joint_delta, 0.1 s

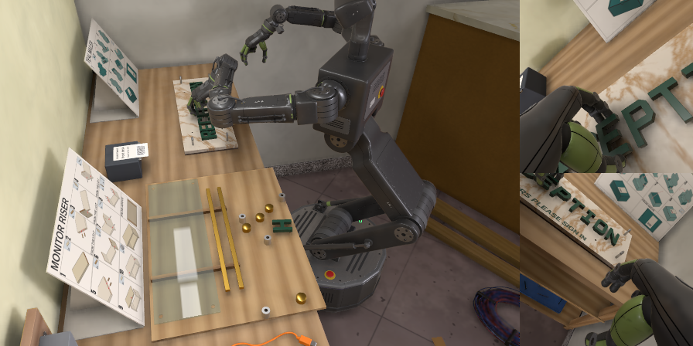R joints 88 53 -80 96 90 -62 -1, 539 -199 112, 0 0 -100, 73 69 0, 66, tips 15 6 124, 24 87 126, 6 88 125, -10 40 66, -21 39 60. L joints 81 30 -82 93 46 -104 101, 559 169 42, -1 0 -100, -72 -69 1, 52, tips 16 -12 124, 24 -79 126, 6 -79 125, -10 -43 56, -22 -41 51. Torso joints 326. Base. Camera -381 1338 984, 38 -66 -65, -86 -51 1

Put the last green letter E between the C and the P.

R500500500499500500500500t500500500i500500500m500500500r500500499l500500500 L494500498499495504503485t502469493i499516498m500514496r500501500l500500500 B500500500
